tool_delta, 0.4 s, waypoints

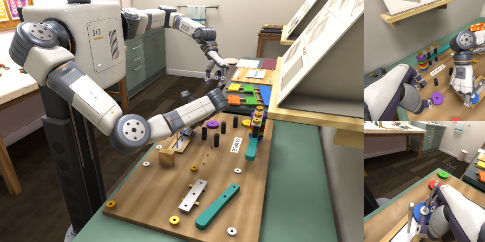R 12 526 918, -42 91 0, -3 -1 100, 15, tips 17 25 106, 18 66 107, 6 45 66, -10 42 59, -21 41 53. L 128 374 1035, -24 91 -34, -81 0 59, 21, tips 15 -21 124, 15 -70 126, 6 -44 74, -10 -40 66, -21 -39 60. Base. Camera 567, 0 46 89, 100 1 0

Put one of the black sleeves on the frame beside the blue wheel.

R508500480500500500499t500501500i499502500m500500506r500498503l500499502 L502500500500500501497t500498500i500501500m500500501r500499500l500500500 B500500500
